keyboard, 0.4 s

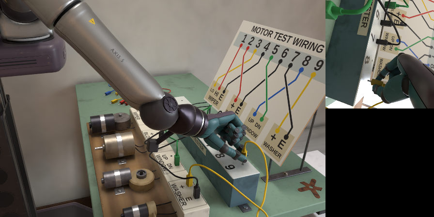R 184 376 549, 75 59 -30, 37 -1 93, 0, tips 16 37 124, 16 57 125, 7 45 63, -10 43 56, -22 42 51. Base. Camera 489, 0 43 90, 100 0 0

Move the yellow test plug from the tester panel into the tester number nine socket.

> a1 f4 thumb 0 -1 1 index 0 1 1
